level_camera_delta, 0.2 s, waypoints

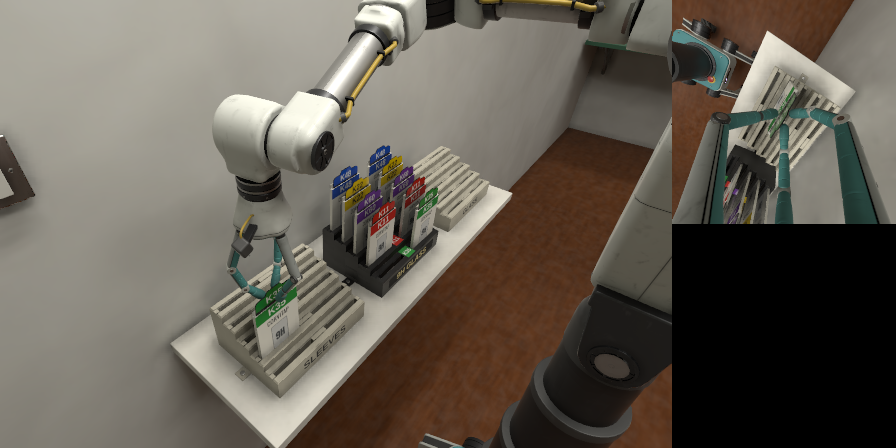R -106 500 473, -2 100 3, -77 -3 64, 19, tips 0 -17 199, 13 8 199, -13 8 200. Base. Camera 698, 0 60 80, 100 0 0

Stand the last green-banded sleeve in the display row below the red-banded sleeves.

R500500501498500499502t500500500i501500500m499500500 B500500500
